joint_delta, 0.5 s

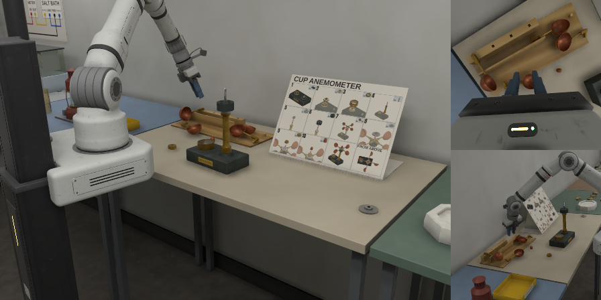R joints -37 46 85 -30 43 -108, 633 331 160, 34 -17 -93, -27 -96 8, 26. Torso joints 606. Base. Camera -444 -1187 594, 58 74 -34, 78 -63 -2

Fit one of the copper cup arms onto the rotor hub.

R471638302539418284500 B500500500
